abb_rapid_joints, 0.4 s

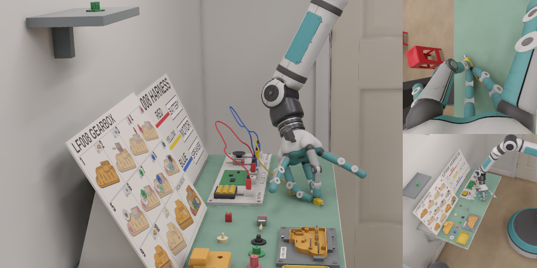R joints 7 69 83 47 54 33, 591 88 20, -14 62 -78, 17 -76 -63, 9, tips 0 -11 147, 113 -37 129, 9 11 147, -9 10 147, -113 -37 129. Torso joints 778. Camera 1033 1455 521, -14 -96 -24, -99 15 -4
MoveAbsJ [6.8,69.0,83.1,47.5,53.9,32.6], vmax, fine, tool0;
g_MoveTo 9.5;
Set_thumb [0.0,-11.5,146.8];
Set_index [112.6,-36.5,128.9];
Set_middle [8.6,10.5,146.7];
Set_ring [-8.6,9.9,147.0];
Set_little [-112.7,-36.9,129.1];
Set_torso [777.9];

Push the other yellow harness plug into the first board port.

MoveAbsJ [6.9,69.1,83.1,47.5,53.9,32.5], vmax, fine, tool0;
g_MoveTo 5.1;
Set_thumb [0.0,-10.8,146.7];
Set_index [113.6,-36.5,128.9];
Set_middle [5.3,8.1,146.7];
Set_ring [-6.4,8.7,146.8];
Set_little [-113.1,-36.3,129.2];
